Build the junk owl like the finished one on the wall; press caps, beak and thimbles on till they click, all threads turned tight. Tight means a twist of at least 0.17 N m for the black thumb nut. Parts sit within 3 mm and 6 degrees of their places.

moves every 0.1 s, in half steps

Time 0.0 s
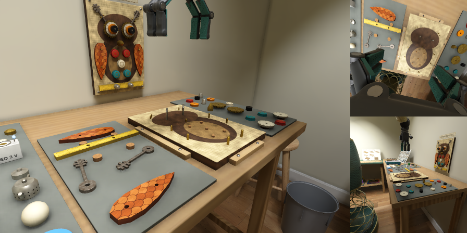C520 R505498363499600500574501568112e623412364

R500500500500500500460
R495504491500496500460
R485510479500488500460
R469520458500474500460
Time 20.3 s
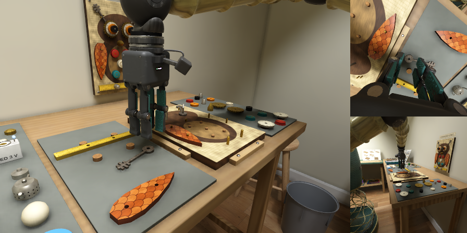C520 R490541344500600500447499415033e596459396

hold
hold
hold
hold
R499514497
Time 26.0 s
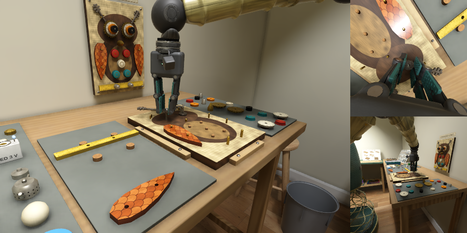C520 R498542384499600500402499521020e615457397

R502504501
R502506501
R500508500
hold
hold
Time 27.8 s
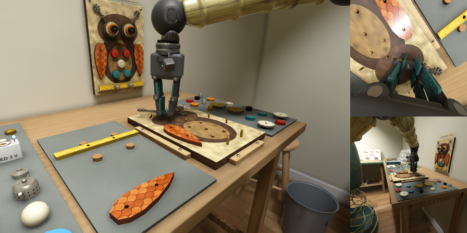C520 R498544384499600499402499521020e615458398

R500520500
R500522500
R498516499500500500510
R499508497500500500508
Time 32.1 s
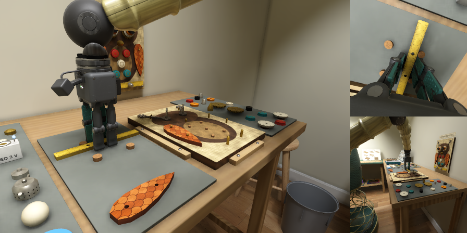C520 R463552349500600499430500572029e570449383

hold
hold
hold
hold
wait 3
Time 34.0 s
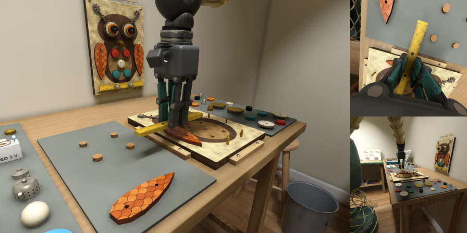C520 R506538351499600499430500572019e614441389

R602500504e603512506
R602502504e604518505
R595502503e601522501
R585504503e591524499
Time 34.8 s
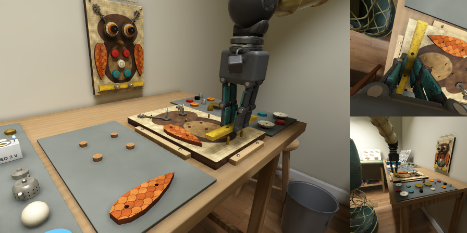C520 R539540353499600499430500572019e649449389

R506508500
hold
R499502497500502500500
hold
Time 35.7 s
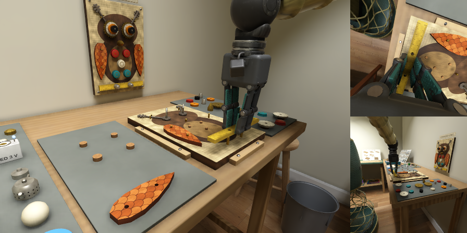C520 R539541353500600499431500572019e649449390

R500504500499500502500
R500510500
R500512500
R500512500
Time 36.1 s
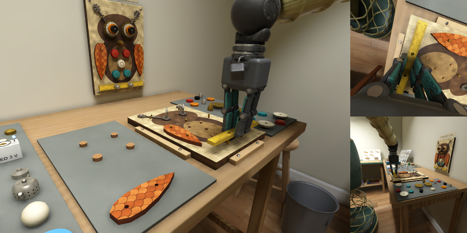C520 R539543353499600499431500572019e649450390

R500516500
R500522500
R498520499e496514509
R498514499e497512507
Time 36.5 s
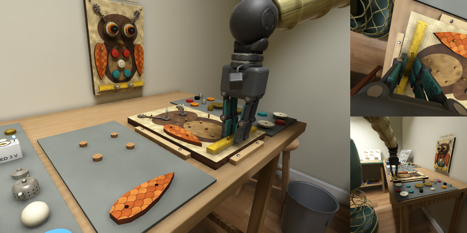C520 R539547353499600499431500572019e648452391

R500508500
hold
hold
hold
R501502498499500502510
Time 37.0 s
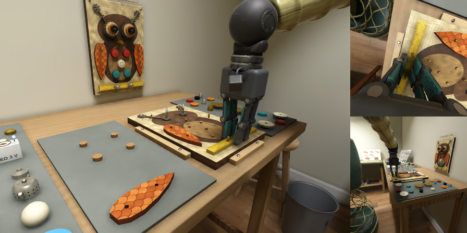C520 R539548353499600499431500572019e647452391

R501502498499500502506
hold
hold
hold
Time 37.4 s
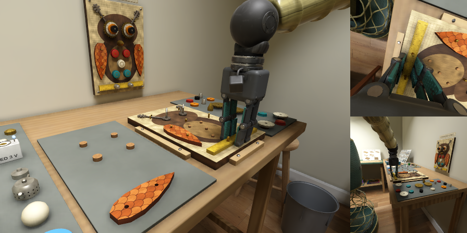C520 R540548353498600499431499572025e648453392

hold
hold
R498482499
R495464496
R478452479500498500500
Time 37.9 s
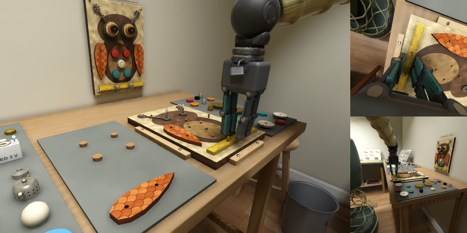C520 R539543352498600499431499572025e649451390

R457454457500496500528
R438470439501494498500e413454491
R429488429501494498500e391458493
R425500427500494500500e384460488
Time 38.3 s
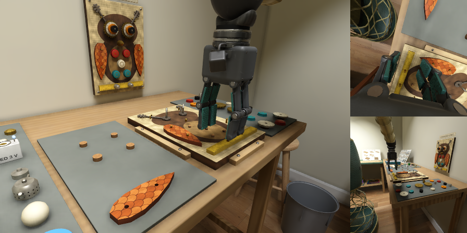C520 R525538339499600500428500569053e631441388

R425502427499494502500e384464482
R426500426499494502500e389470477
R426500426498494499500e387476475
R424500427498494499500e389480471
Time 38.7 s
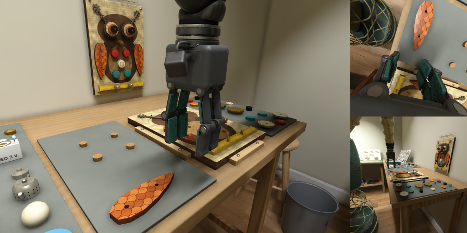C520 R511538325500600500425500566053e606434383

R424502427499494502500e393484466
R429502429499494502500e402488465
R437500436499494502500e414492466
R451504450e433498473
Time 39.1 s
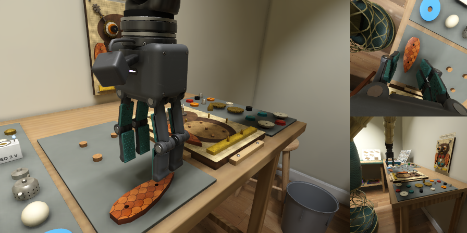C520 R495538308500600500422500562053e584430375

R466508467499496502500
R480512481
R491512490
R498510495500500500500
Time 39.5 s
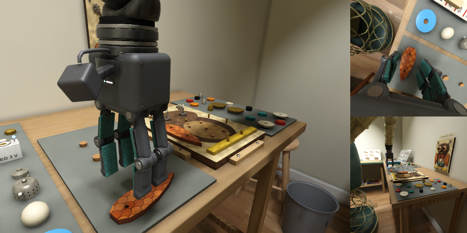C520 R491540304499600499421500561053e576431372

hold
R500502500
hold
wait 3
R500514500
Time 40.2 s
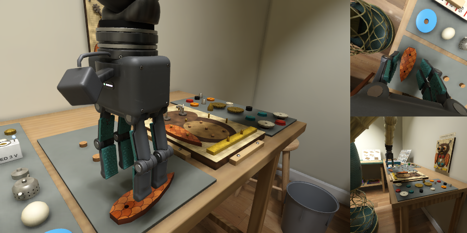C520 R491541304499600499421500561053e575431372

R500530500
R500540500e481518505
R500542500e480520507
R500534500
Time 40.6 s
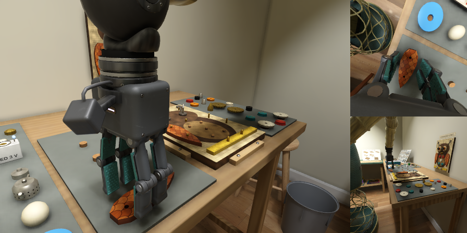C520 R491548304500600499421500561053e572434373

R498520499
R501508498
hold
R500500500
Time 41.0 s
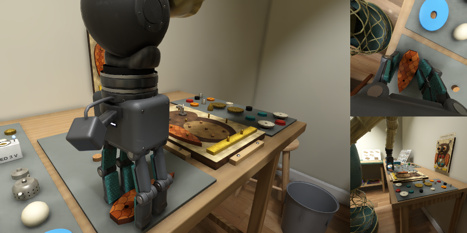C520 R491552304499600499421500561053e570435373

R500500500500500500476
hold
hold
hold
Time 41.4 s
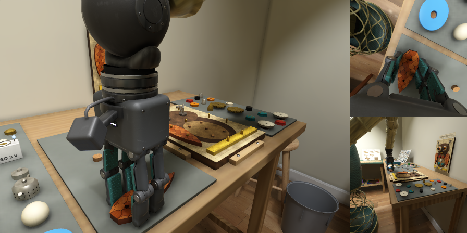C520 R491552304499600499421500561041e570435373

hold
hold
R500482500
R502462507500504500500
R515450532500522500500e553478508
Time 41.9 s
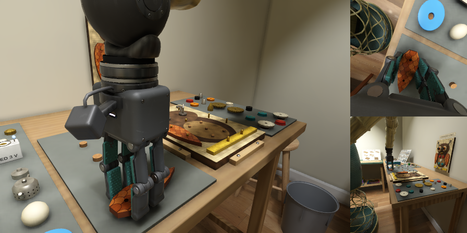C520 R491548305499600499422500562041e573433373

R530450559500540500500e580478516
R541464581500550500500e593482520
R544478589500550500500e593488520
R546490589501550498500e588492518
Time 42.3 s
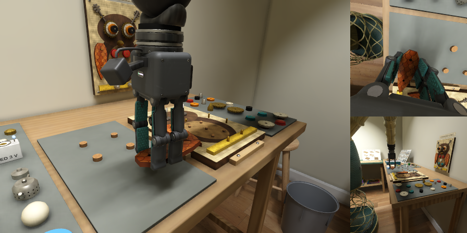C520 R499540321499600499447500585041e592429377

R546496589501550498500e583496513
R546500591501550498500e581500513
R547500592501550498500e580502510
R547500592503550499500e578502509
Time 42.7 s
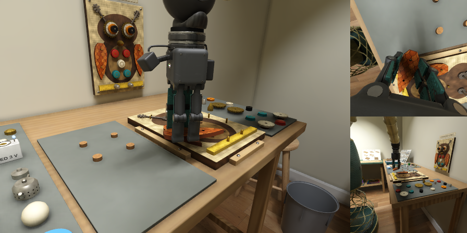C520 R509539341499600498482501598041e611429380

R546500591503550499500e575504506
R546500591501550498500e571506505
R547500594501550498500e569508504
R547500594503550499500e565506500
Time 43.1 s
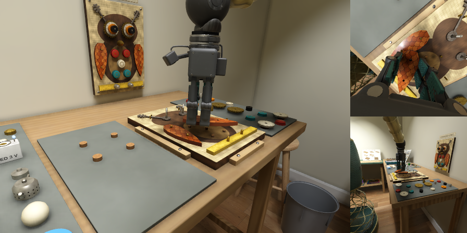C520 R519539361499600498520502598041e627432382

R546500591503550499500e561508498
R543502588503548499500e554510500
R540504585501546498500
R534506567501536498500
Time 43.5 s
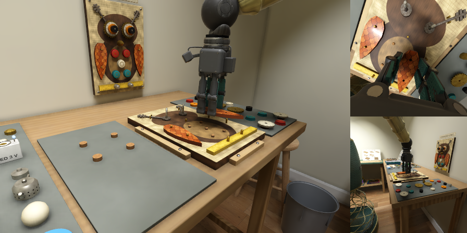C520 R529540380499600498554502584041e640434382

R522506547503526499500
R514508529503516499500
R507508516501510498500
R503506508500506500500e503506503
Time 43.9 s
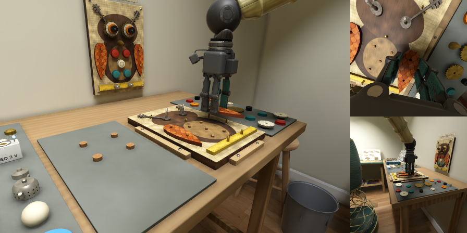C520 R533541387500600499565501576041e643435382

R501504503502504501500e503506503
R500502500
hold
hold
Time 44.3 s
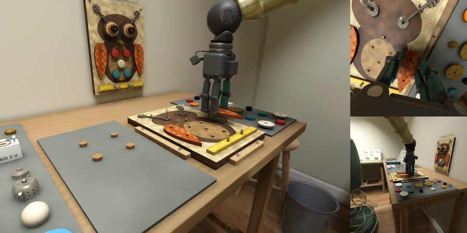C520 R533542388499600500567501574041e643435382

hold
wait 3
R500504500
R498510499
R498512499
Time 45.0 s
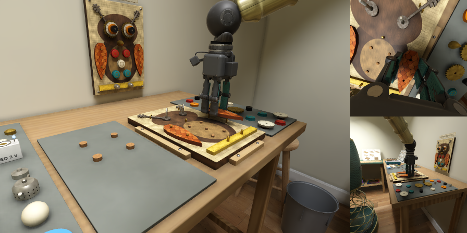C520 R533544388499600500567501574041e642436383

R498510499
R501512498
R501516498
R500516500
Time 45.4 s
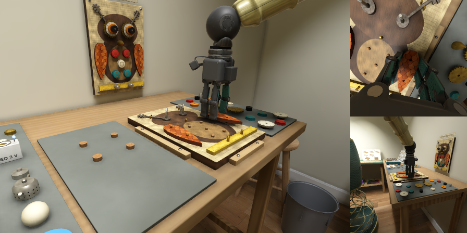C520 R533547388499600500567501574041e641436383

R500512500
R501506498
R499502497
hold
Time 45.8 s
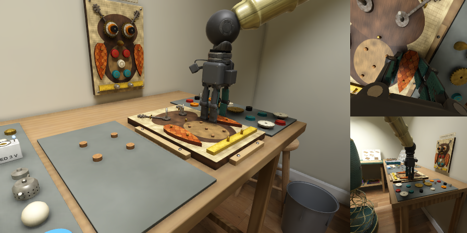C520 R533548388499600500567501574041e641436384

hold
R500500500500500500510
R500500500500500500506
hold
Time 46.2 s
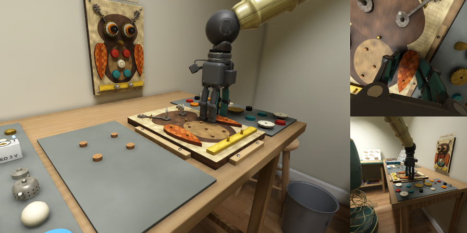C520 R533548388500600500567501574049e641436384

R500500500
hold
hold
R500482500
R505464504500498500500e517498494
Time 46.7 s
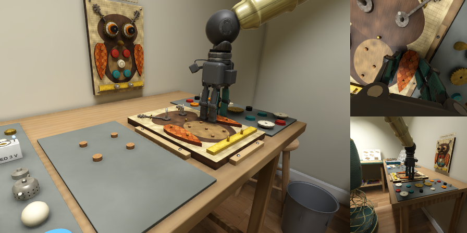C520 R533547388499600500567501574048e641436383

R522452526500486500500e545510496
R542452551500474500520e567524499
R560466567498470499500e577536500
R566484573498470499500e576544504
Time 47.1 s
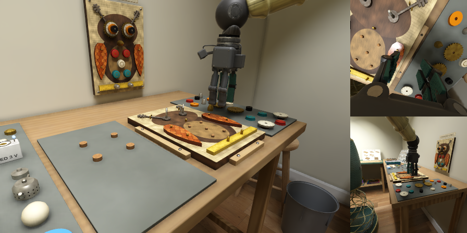C520 R541538398499600499554501584064e654441383

R565496575500470500500e567548505
R561504569501472498500e557544503
R550508554501476498500e542536502
R534508539503482499500e527526502
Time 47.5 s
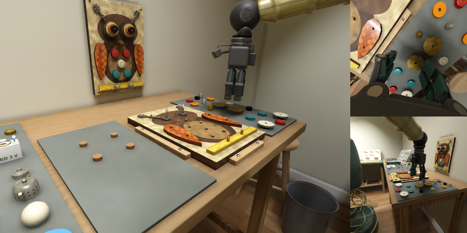C520 R554538413499600498536502593068e667451383

R521508523503490499500
R512508513501494498500
R504508506
R501506503500498500500
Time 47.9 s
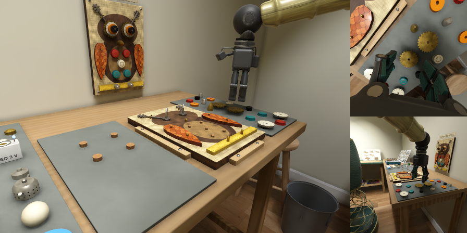C520 R558540417500600499530501595068e670453384

hold
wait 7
R499498497
hold
hold
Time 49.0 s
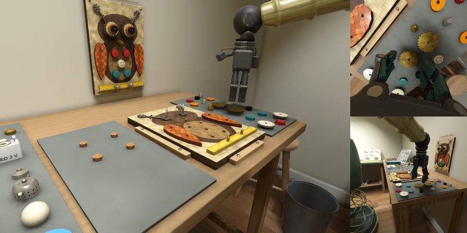C520 R558540417499600499530501595068e670453384

R498500499
R498502499
R500512500
R501526498502500501500
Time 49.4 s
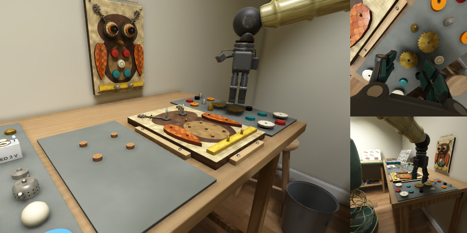C520 R558542417499600499530501595068e670453384

R501538498
R501542498
R499532497e494512509
R501518498e498510506
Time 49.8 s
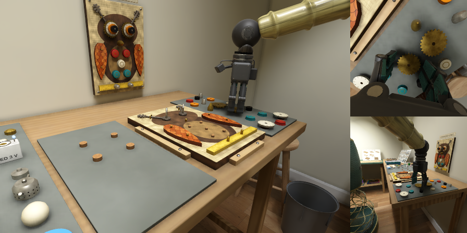C520 R558550416499600500530501595068e669455386

R500508500e499504502
Re499504502
hold
R499498497500500500475
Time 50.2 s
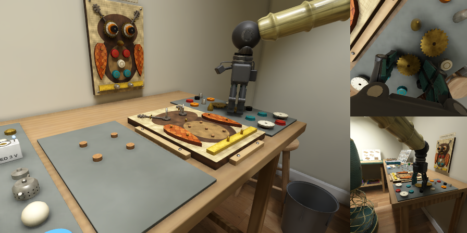C520 R558551417499600500530501595068e669456386

hold
hold
R500500500
hold
hold
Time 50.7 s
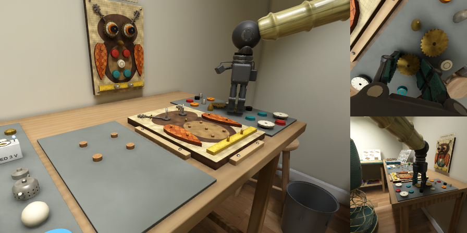C520 R558551416499600500530501595053e669456386

hold
R499482497
R495464496500498500500
R475444486501494498500
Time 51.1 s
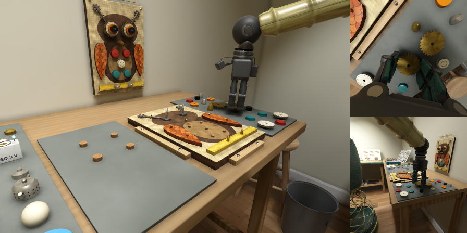C520 R557546416499600500529501596053e669455385

R452434475501490498500e465462495
R429446461500488500500e444458499
R418466452500488500500e428458504
R411482452500488500500e418462506
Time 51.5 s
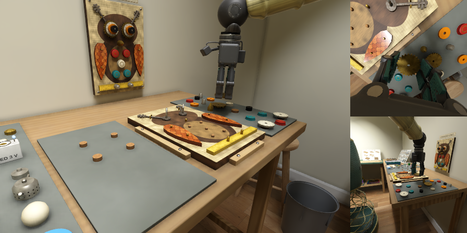C520 R541536407500600500520500598053e657446385

R408492451499490502500e413468507
R408498451499490502500e412472506
R408500449499488502500e411476503
R408500449499488502500e411482501
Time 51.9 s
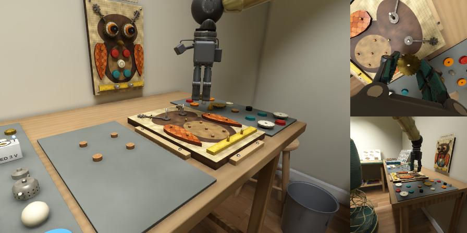C520 R521535396500600500512500599053e637439386

R410500449500488500500e412484500
R413502453500488500500e415488498
R422504458499490502500e422492497
R440506468501492503500e441496498
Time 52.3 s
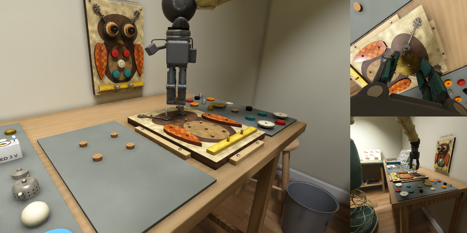C520 R505536387500600500504500600053e618436385

R459508477501494503500
R475508486499496502500
R484506492
R491506496
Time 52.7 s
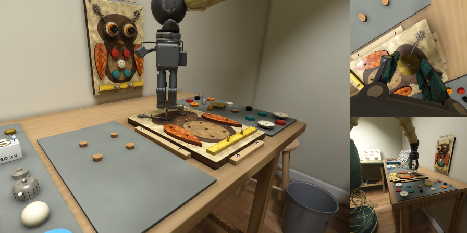C520 R498538384500600500501500600053e611436385

R496504499
hold
hold
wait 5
R501504498500498500500
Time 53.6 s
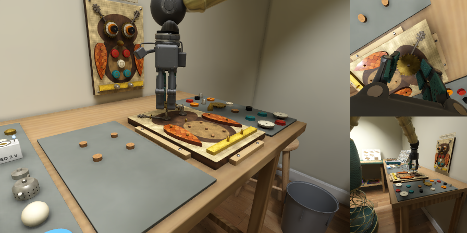C520 R498538384499600500501500600053e610436385

R501510498
R500512500
R500510500
R501512498
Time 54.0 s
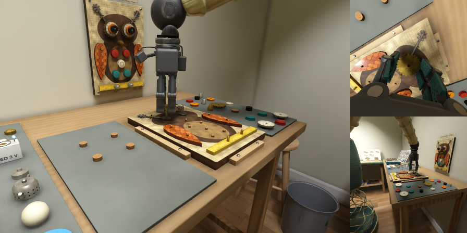C520 R498541384500600499500501600053e610437386

R501516498
R500516500
R500514500
hold
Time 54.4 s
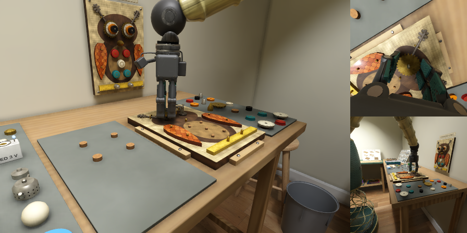C520 R498544384499600499500501600053e609438386

hold
hold
R499508497
R498514499e498510506
R500516500
